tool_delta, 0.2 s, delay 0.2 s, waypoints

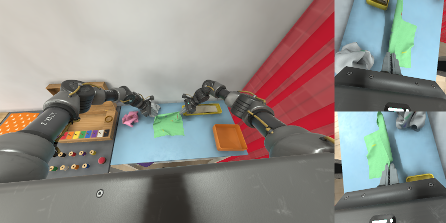R 106 715 455, -57 82 -11, -8 8 99, 2. L -88 715 440, 57 82 -2, 8 -8 -99, 2. Base. Head -5 57. Camera 838, 0 84 54, 100 0 0

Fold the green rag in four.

R491466509480497486498 L495534512519496513498 B500500500 E501500
